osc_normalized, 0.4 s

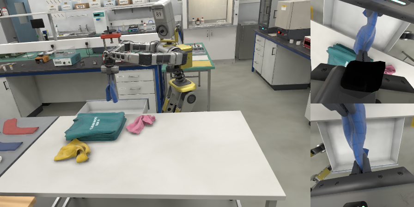R 534 -26 1009, 16 6 -99, 95 -28 14, 5. L 560 76 1042, 13 -3 -99, -95 27 -14, 3. Base. Camera 730 1673 1571, -27 -86 -42, -94 34 -8

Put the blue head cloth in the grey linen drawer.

[0.001, 0.002, 0.000, 0.000, 0.000, 0.000, 0.97, 0.000, 0.000, 0.000, 0.000, 0.000, 0.000, 1.00, 0.126, -0.014, -0.229]
